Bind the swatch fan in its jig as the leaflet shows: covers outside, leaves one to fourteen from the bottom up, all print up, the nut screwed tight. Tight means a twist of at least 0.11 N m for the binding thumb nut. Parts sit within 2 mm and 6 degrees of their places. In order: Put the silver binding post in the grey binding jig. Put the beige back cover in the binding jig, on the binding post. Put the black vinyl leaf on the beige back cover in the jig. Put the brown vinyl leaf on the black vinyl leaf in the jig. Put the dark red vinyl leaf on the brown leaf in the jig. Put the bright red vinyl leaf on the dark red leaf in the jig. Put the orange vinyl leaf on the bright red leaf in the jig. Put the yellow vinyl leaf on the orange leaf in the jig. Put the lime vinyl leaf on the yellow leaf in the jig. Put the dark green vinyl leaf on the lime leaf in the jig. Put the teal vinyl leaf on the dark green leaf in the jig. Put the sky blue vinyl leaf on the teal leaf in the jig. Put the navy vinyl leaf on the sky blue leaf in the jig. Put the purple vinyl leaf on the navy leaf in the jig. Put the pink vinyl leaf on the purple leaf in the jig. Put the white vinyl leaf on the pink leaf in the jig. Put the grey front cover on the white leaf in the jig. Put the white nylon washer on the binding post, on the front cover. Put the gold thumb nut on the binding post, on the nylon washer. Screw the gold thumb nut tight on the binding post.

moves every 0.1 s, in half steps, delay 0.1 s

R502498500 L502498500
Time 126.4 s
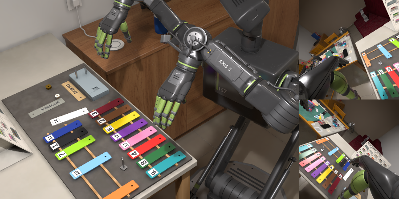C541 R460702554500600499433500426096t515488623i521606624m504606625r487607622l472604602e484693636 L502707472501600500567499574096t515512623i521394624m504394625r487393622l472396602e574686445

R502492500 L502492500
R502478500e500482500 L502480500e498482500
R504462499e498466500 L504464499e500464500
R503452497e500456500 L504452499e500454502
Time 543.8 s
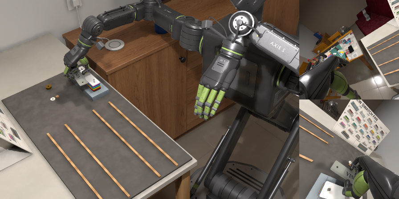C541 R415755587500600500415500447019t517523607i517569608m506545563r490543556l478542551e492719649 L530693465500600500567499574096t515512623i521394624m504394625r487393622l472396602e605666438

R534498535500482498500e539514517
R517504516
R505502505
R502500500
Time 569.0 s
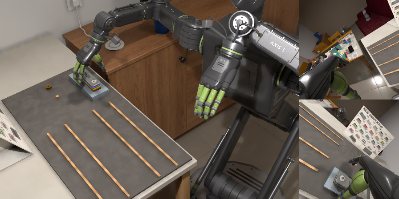C541 R426752583500600500419500441096t515488623i524606624m506606625r490540566l479539559e496720650 L530693465500600500567499574096t515512623i521394624m504394625r487393622l472396602e605665438

R482494502502498501500t500516501i500488501m500488500
R463490507502494501500t500515501i500487500m500489500
R439484511500490500500t500512500i500490500m500488500
R421484514500488500500t500513500i500488500m500488500
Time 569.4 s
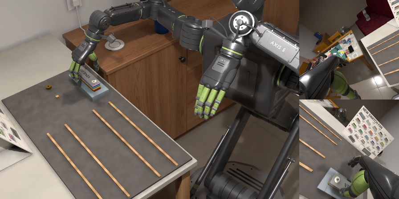C541 R417750585500600500422500438071t515505624i523590625m506592625r490540566l479539559e491718648 L530693465500600500567499574096t515512623i521394624m504394625r487393622l472396602e605665438

R411486516500488500500t500513500i500488500m500488500e445488469
R412492518500488500500t500512500i500489500m500488500e443492463
R412500518500488502500t500499500i500497500m500495500
R416516517500488502500t500503500i500498500r500500499l500500499
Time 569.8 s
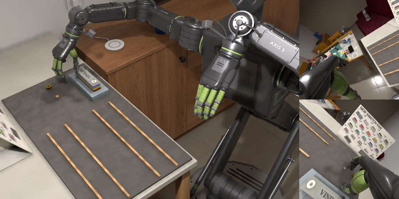C541 R397749589500600500428500431044t515518625i523577626m506577625r490540566l479539559e478715640 L530693465500600500567500574096t515512623i521394624m504394625r487393622l472396602e605665438

R422536518502488501500i500495500m500495500r499500500l501500500
R428546516502490501500i500495500
R434552515500492502500t500500499i500499500m500498500l500500501
R448546513500494502500t500505499i500498499m500498499r500500499l500500499
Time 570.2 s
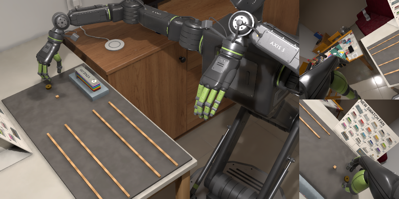C541 R381759592500600500434500425039t515519624i523573626m506573625r490540566l479539559e467710629 L530693465500600500567499574096t515512623i521394624m504394625r487393622l472396602e605666438

R465532509500494502500t500502500i500499500m500499500r501500500l500500501
R481518505t500503500i500497500m500497500r500500499l500500499
Rt500502500i500498500m500497500r500501498l500500498
Rt500499500i501500500m501500500r500500501l501500500
